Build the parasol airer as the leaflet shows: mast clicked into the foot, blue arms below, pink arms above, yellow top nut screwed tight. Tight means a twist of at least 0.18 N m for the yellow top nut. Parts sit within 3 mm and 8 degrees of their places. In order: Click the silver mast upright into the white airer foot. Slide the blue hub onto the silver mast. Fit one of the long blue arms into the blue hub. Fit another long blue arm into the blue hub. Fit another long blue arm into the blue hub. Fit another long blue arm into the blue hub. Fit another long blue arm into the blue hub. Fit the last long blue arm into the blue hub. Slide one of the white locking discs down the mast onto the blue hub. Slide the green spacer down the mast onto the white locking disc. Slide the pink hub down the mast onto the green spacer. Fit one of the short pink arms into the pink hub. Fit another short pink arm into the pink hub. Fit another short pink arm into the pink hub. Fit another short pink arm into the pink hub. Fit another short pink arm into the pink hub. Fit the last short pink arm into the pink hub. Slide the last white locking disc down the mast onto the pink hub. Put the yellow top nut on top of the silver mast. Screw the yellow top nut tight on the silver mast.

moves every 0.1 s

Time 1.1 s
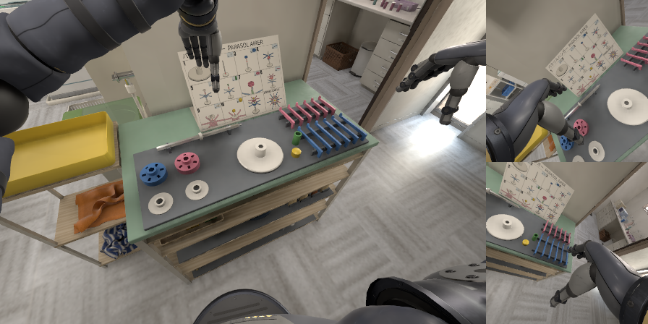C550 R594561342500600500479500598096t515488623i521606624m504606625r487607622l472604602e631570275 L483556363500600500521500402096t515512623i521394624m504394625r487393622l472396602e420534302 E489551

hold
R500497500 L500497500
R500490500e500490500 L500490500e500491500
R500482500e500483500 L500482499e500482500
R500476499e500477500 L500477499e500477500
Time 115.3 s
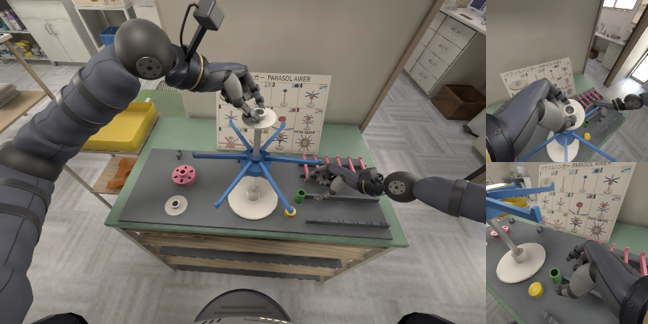C551 R556635335436576490485500599036t515511625i515582626m506543575r490540567l479539560e635558264 L508564338562576480468501405014t515475624i515436626m506455562r489457556l478459551e404571305 E500551

L500506500
L500505500
L500505500
L500505499
L500503499
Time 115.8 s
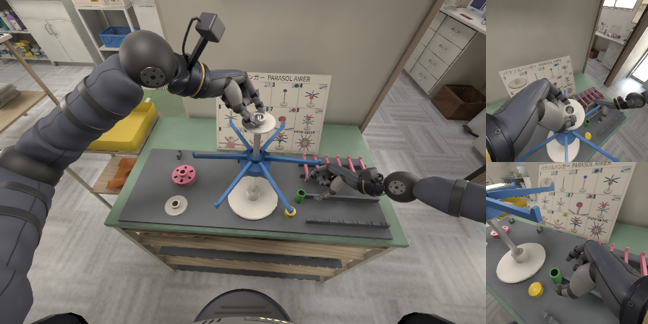C551 R556635335436576490485500599036t515511625i515582626m506543575r490540567l479539560e635558264 L508567338562576480468501405014t515475624i515436626m506455562r489457556l478459551e403573304 E500551

hold
L500500500
hold
L500501500
L500508500
L499518500
L499527499
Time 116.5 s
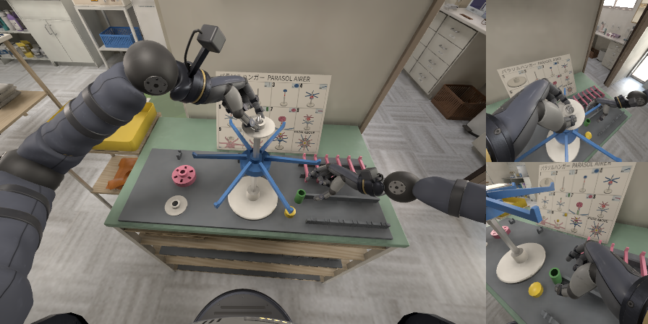C551 R556635335436576490485500599036t515511625i515582626m506543575r490540567l479539560e635558264 L508571338562576480468501405014t515475624i515436626m506455562r489457556l478459551e402575303 E500551

L499532499
L500534500
L500534500e493516488
L500532500e494513489
L500527500
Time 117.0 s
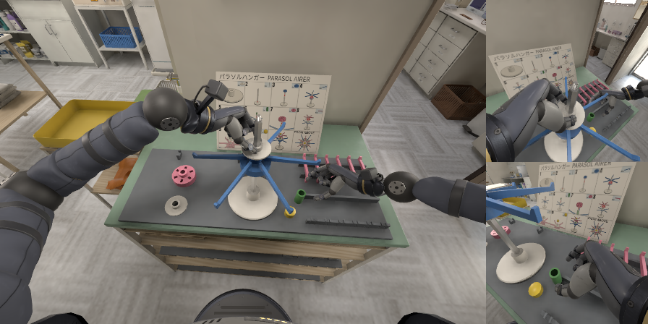C551 R556635335436576490485500599036t515511625i515582626m506543575r490540567l479539560e635558264 L508589338562576480468501405014t515475624i515436626m506455562r489457556l478459551e400584297 E500551

L500519500
L500511500
L500505500
hold
Lt500490497i502512496m500500501
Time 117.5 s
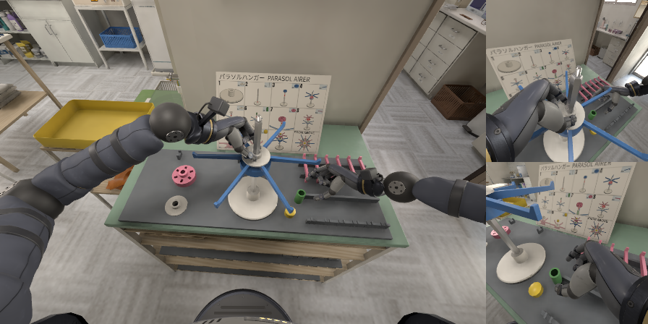C551 R556635335436576490485500599036t515511625i515582626m506543575r490540567l479539560e635558264 L508595338562576480468501405014t515475624i515436626m506455562r489457556l478459551e399587296 E500551

Lt500488497i502514496
R499501500t500505500i500496500 Lt500485496i503517495
R494507499i500495500 Lt500482495i503517494
R489513498t500505500i500495500 Lt500480494i503519493
R487514498t500504500i500495500e496511509
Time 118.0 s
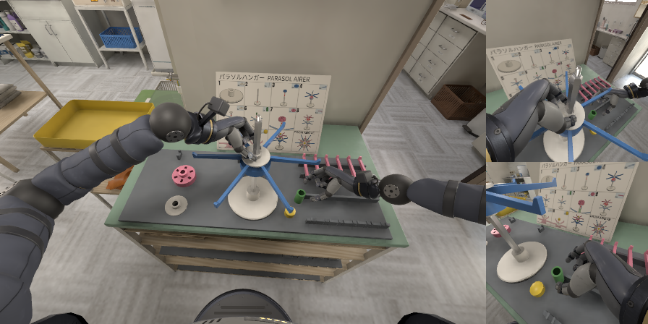C551 R553638335436576490485500599030t515516625i515578626m506543575r490540567l479539560e634558268 L508595338562576480468501405013t515475624i516437626m506455563r489457556l478459551e399587296 E500551

R488513499t500504500i500495500e497522499 Lt501481495
R492512498t500504500i500495500
R494509499t500504500i500494500
R496506500t500504500i500494500
Rt500505500i500494500
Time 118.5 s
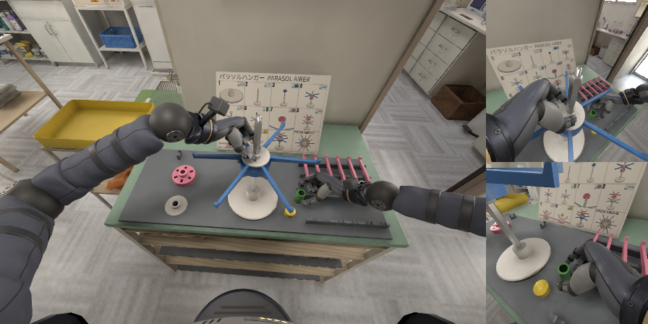C551 R549644334436576490485500599020t515521625i515570626m506543575r490540567l479539560e633567267 L508595338562576480468501405013t516475624i515438626m507455563r489457556l478459551e399587296 E500551

Rt500505500i500494500
Rt500505500i500494500
Rt500505500i500494500
Rt500503499i500496499r500500499
Rt500510497i501490496m500500498r500500498l500500499
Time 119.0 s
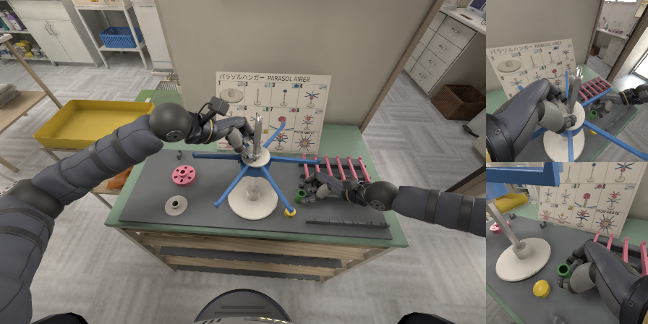C551 R549644334436576490485500599013t515526625i515565626m506543575r490540566l479539560e633568267 L508595338562576480468501405013t516475624i515438626m507455563r489457556l478459551e399587296 E500551

Rt501517495i503483494m500500497r500500497l500500497
Rt501520494i503482493r500500497
Ri503483494m500500497r500500497l501500497
Rm500500497r500500497l501501498
Rm500500497r500500497l501501498
R500497500m500500497r500500497l500500498
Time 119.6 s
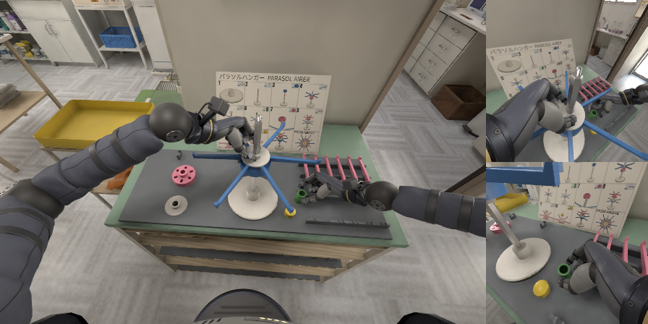C551 R549644334436576490485500599012t515527624i516563625m506544570r490540561l479540555e633568267 L508595338562576480468501405013t516475624i515438626m507455563r489457556l478459551e399587296 E500551

R500493500
R501486498t502518495m500500497r500501497l500500498
R504478496
R506476494m500500497l500501498
R505482494
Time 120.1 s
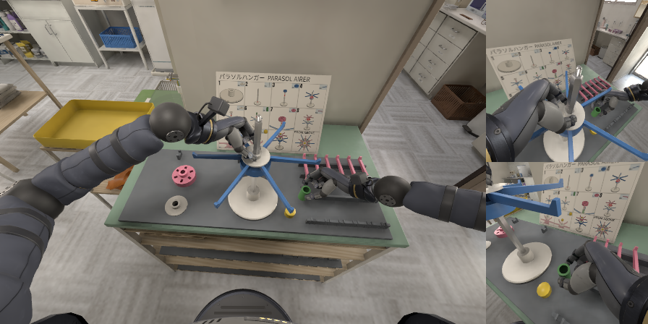C551 R550635332436576491485500599012t515527624i516563625m507544566r490541558l479540552e635563263 L508595338562576480468501405013t516475624i515438626m507455563r489457556l478459551e399587296 E500551

R503490496m500501497r499501499l500501499
hold
R500499499
Rr500501499l500501499
R500500500
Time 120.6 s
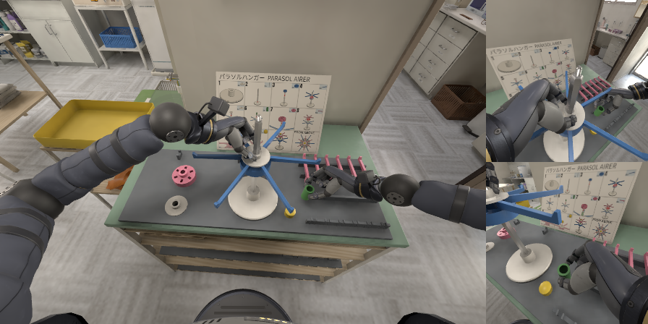C551 R551632331436576490485500599012t515527624i516563625m507545563r490542556l478542551e636561261 L508595338562576480468501405013t516475624i515438626m507455563r489457556l478459551e400587296 E500551

hold
Lt499481495
R501497499 Lt500489498i502510497
R504489495500499500500 L500499500t500499500i500501500
R509477490 Lt500501500i500499500
R515461485499499500500 L500498499t500502500i499497500
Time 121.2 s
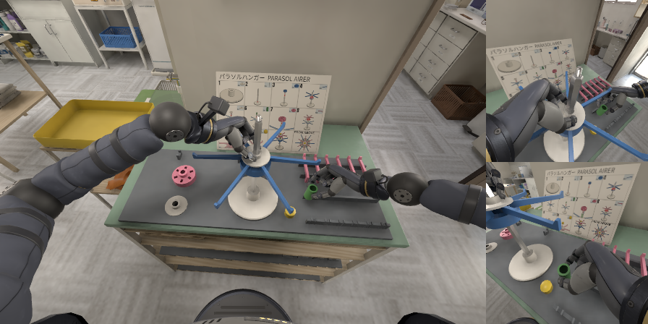C551 R553628329436576490485500599012t515527624i516563625m507545563r490542556l478542551e637558257 L508595338562576480468501405015t516476625i515436626m506455563r489457556l478459551e400587295 E500551

R515448481 L497494500t500503500i500497500
R510440480499499500500 L490487503t500507500i500490500m500500502r500501502l500501501
R501438485t503519495r500501500 L479484505t500514500i500483500m500502504r500501504l500501504
R490438493499498500500 L466486506t500521500i500477500m500501507l501502506
R478439501 L456496506500499500500t499525500i500475500m500501507r500501506
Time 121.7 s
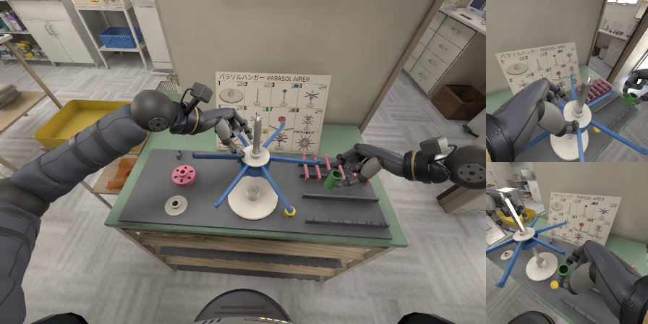C551 R557600322437577489484501599012t516527624i516563625m507545563r490543556l478542551e640552240 L501590339562576480468501405032t516486625i515423626m506456566r490458558l478460553e393583293 E500551

R468443507498499500500 L449511504t499521499i500478499m500500506r500500504l500500502
R461448512 L446524503500499500500t499511499m500500504r500500503l500500502
R457452515499499500500e489486554 L446531504r500500502
R454455518e484480559 L450535506499499500500r500500502l501501503
R452459520500499500500e477475560 L454539509m500500501l501500502
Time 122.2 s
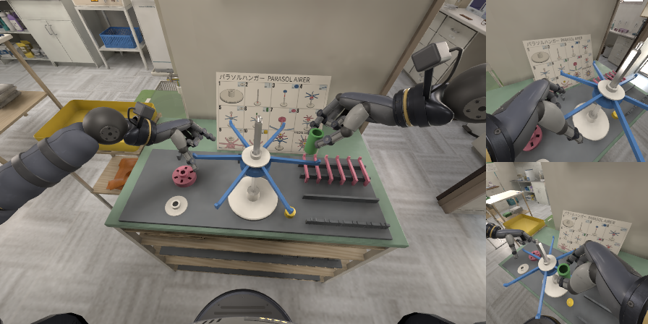C551 R536569327437577486482503598012t516527624i516563625m507545563r490543556l478542551e635546264 L471601342562576481470501405067t515510624i515399625m506457574r490459564l478461558e377581273 E500551

R449466520499499500500 L457543512500499500500r500500501
R448472520 L460545515r500501501
R455480517500499500500 L464547518500499501500
R468486512 L468548520500499501500
R482493507500500501500 L472548520500499501500
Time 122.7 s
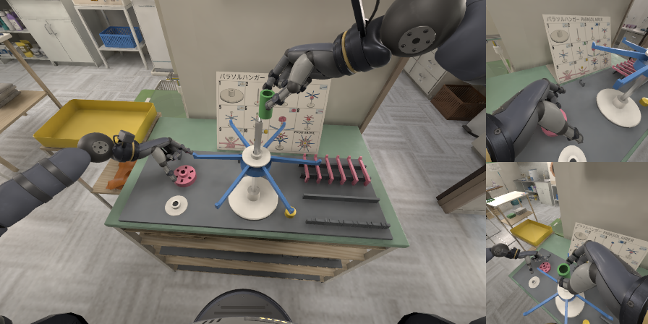C551 R512555336438577483480505598012t516527624i516563625m507545563r490543556l478542551e620536290 L451626350562576482472500404067t515509624i515399625m506457574r490460566l479461559e376585265 E500551

R494497503 L475546520500499501500e512517506
L479538517500499501500
L486527512
R500501499 L492516507
Rt500519494
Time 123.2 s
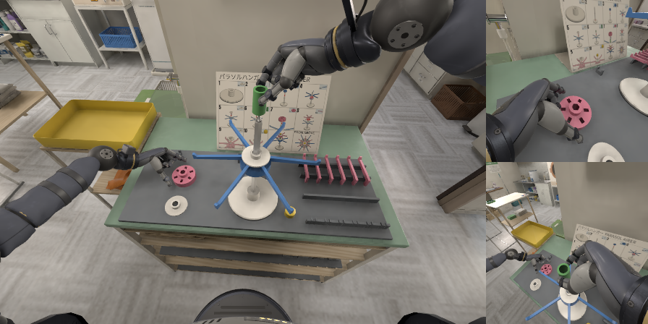C551 R509555337438576483480505598012t516527624i516563625m507545563r490543556l478542551e618535291 L441644358562576482473500404067t515509624i515399625m506457574r490460566l479461559e381593268 E500551

hold
L500500499500499500500
hold
L500500500
R500501500
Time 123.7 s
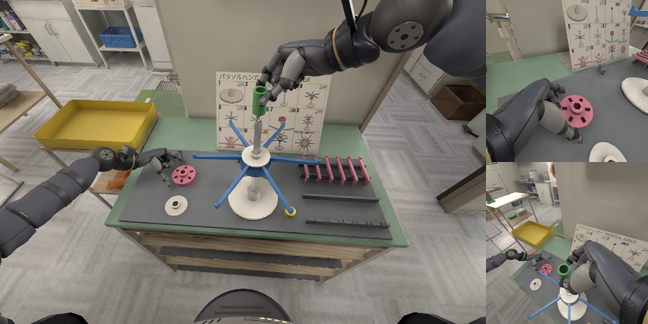C551 R509555337438576483480505598012t515527624i516564625m507545563r490543556l478542551e618535291 L440644358562576483474500404067t515509624i515399625m506457574r490460566l479461559e381593268 E500551

R500505500
R500509499
R501510499
R501509500
R500507500
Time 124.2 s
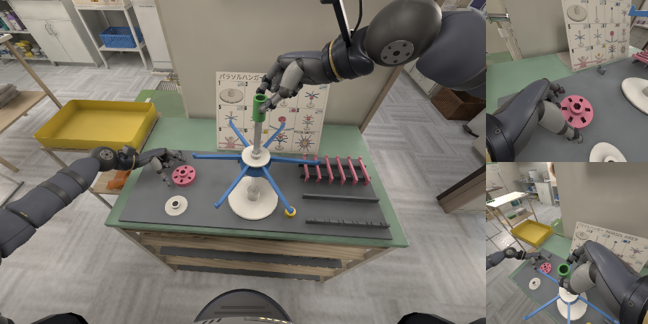C551 R510559337437576483480505598012t515527624i516564625m507545563r490543556l478542551e619537291 L440644358562576483474500404067t515509624i515399625m506457574r490460566l479461559e381593268 E500551

R499506500
R500506500
R500506500
R500505500e502498498
R500504499e500498499
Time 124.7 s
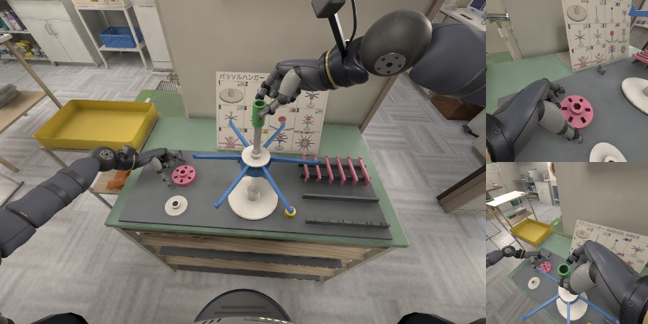C551 R509562337437576483480505598012t515527624i516564625m507545563r490543556l478542551e619538291 L440644358562576483474500404067t515509624i515399625m506457574r490460566l479461559e381593268 E500551

hold
R500501500
hold
hold
R500507500
R500515500
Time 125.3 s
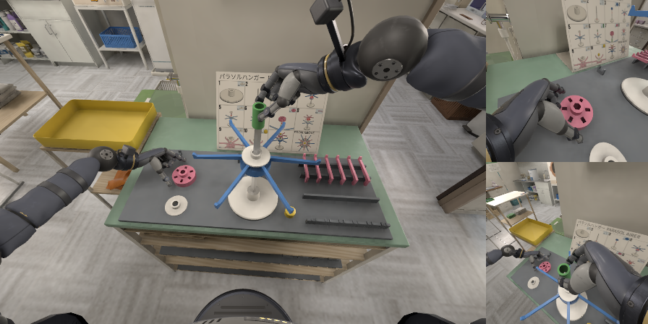C551 R509565337438576483480505598012t515527624i516564625m507545563r490543556l478542551e619539291 L440644358562576483474500404067t515509624i515399625m506457574r490460566l479461559e381593268 E500551

R500523500
R500529500
R501531499
R500531500t502518495
R500527500e501510500
